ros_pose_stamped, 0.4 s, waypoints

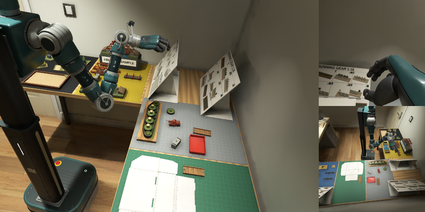R 374 -554 368, 48 -62 -62, -22 -77 60, 26, tips 15 26 124, 24 68 125, 6 67 125, -10 40 66, -21 39 60. Base. Camera -644 -726 826, 76 12 -63, 23 -97 9
pose: {position: {x: 0.3742, y: -0.5542, z: 0.3678}, orientation: {x: 0.900, y: -0.018, z: 0.271, w: 0.341}}
gripper: {position: 0.0261}
thumb: {thumb_x: 0.0152, thumb_y: 0.0262, thumb_z: 0.1244}
index: {index_x: 0.0239, index_y: 0.0678, index_z: 0.1254}
middle: {middle_x: 0.0060, middle_y: 0.0668, middle_z: 0.1254}
ring: {ring_x: -0.0097, ring_y: 0.0399, ring_z: 0.0657}
little: {little_x: -0.0213, little_y: 0.0390, little_z: 0.0599}
base: {forward: 0.0000, left: 0.0000, turn_left: 0.000}

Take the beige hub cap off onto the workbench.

pose: {position: {x: 0.3373, y: -0.5569, z: 0.3089}, orientation: {x: 0.945, y: 0.159, z: 0.175, w: 0.227}}
gripper: {position: 0.0259}
thumb: {thumb_x: 0.0152, thumb_y: 0.0263, thumb_z: 0.1244}
index: {index_x: 0.0238, index_y: 0.0674, index_z: 0.1247}
middle: {middle_x: 0.0060, middle_y: 0.0670, middle_z: 0.1255}
ring: {ring_x: -0.0097, ring_y: 0.0400, ring_z: 0.0655}
little: {little_x: -0.0211, little_y: 0.0389, little_z: 0.0603}
base: {forward: 0.0001, left: 0.0000, turn_left: 0.000}
